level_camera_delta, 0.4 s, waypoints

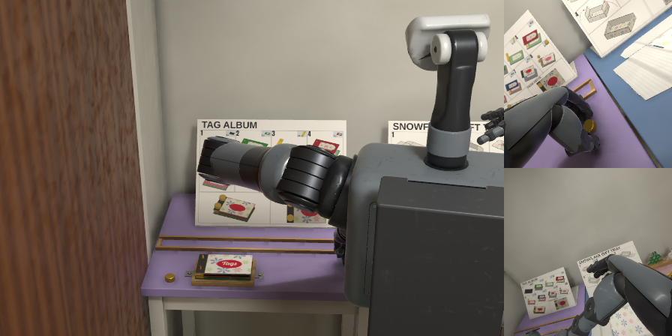R 496 574 1426, -80 50 33, 39 1 92, 96, tips 17 -13 122, 29 106 123, 6 107 125, -18 107 121. L 238 971 1516, 1 100 0, 3 0 -100, 36, tips 17 -21 123, 26 -73 125, 6 -73 125, -13 -40 67. Base. Camera 1787, 0 42 91, 100 1 0

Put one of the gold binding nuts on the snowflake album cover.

R500500501 L501499499500500500477t500488500i499513500m500513500r500500500 B500500500
